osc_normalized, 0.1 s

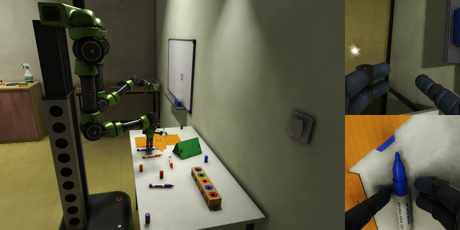R 365 -43 778, -10 1 -99, -5 -100 0, 28, tips 0 -23 145, 12 22 146, -12 23 147. L 477 471 981, 41 35 -84, 90 -2 43, 29, tips 0 24 145, 12 -22 146, -12 -22 146. Base. Camera 209 -1281 1458, 23 91 -34, 97 -24 3

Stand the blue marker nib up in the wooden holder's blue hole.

[0.000, 0.000, 0.000, 0.000, 0.000, 0.000, 0.57, 0.000, 0.013, 0.000, 0.000, -0.010, 0.005, 0.000, -0.019, 0.004, 0.000, 0.000, 0.000, 0.000, 0.000, 0.000, 0.54, 0.000, 0.000, 0.000, 0.000, 0.000, 0.000, 0.000, 0.000, 0.000, 0.000, 0.000, 0.000]
